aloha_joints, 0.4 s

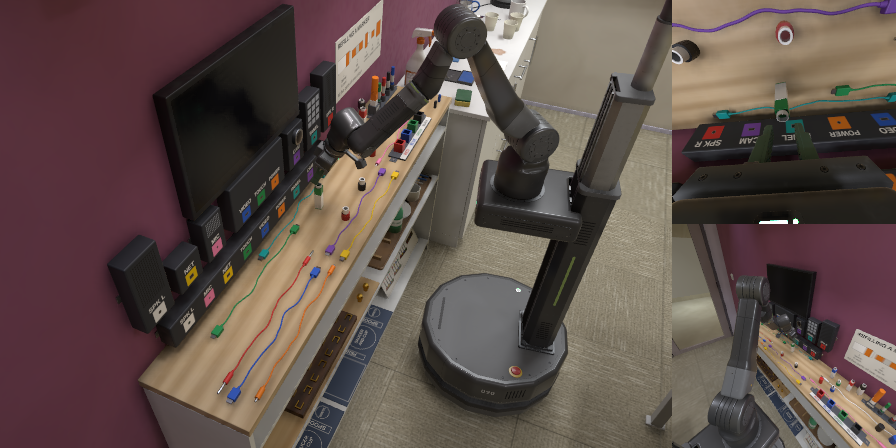R joints -29 46 86 -30 32 62, 644 192 121, 42 -7 -91, 17 99 0, 30. Torso joints 523. Base. Camera 250 1438 1113, 19 -71 -67, -96 -26 0
[-0.507, 0.801, 1.505, -0.530, 0.552, 1.088, 0.27, 0.523, 0.000, 0.000, 0.000]

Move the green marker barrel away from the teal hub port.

[-0.500, 0.839, 1.522, -0.579, 0.502, 1.139, 0.27, 0.523, 0.000, 0.000, 0.000]
